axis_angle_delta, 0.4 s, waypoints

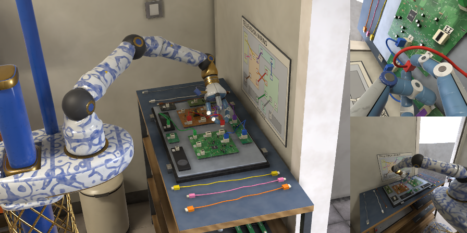R 593 92 94, 2 -73 -68, 3 68 -73, 23, tips 0 28 103, 14 3 149, -15 4 150. Base. Camera 109 -1515 1053, 16 86 -49, 97 -22 -6

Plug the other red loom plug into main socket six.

position: -0.6 -0.2 -1.0; rotation: 0.46 -0.86 -0.21 0.8; gripper: 0.8; thumb: 0.0 0.0 0.0; index: -1.3 -0.3 -0.5; middle: 1.2 -0.2 -0.5
base: 0.0 0.0 0.0
